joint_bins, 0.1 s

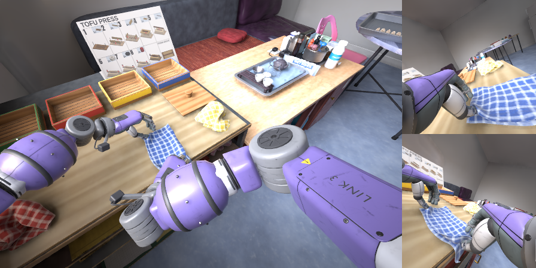R joints 91 -4 -117 96 9 -111 143, 446 90 42, 48 5 -87, 79 -45 41, 20, tips 15 29 124, 21 65 125, 4 64 125, -12 65 122. L joints 62 45 -45 73 111 -33 -54, 601 197 42, 21 -40 -89, -73 54 -42, 20, tips 15 -29 125, 21 -64 125, 4 -64 126, -13 -64 122. Torso joints 405. Base. Head 0 50. Camera 172 0 540, 64 0 -77, 0 -100 0

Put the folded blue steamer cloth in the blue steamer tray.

125 127 131 127 124 126 125 54 128 128 128 128 128 128 128 128 128 128 128 128 126 131 129 131 129 128 128 54 128 128 128 128 128 128 128 128 128 128 128 128 127 128 128 128 128 128
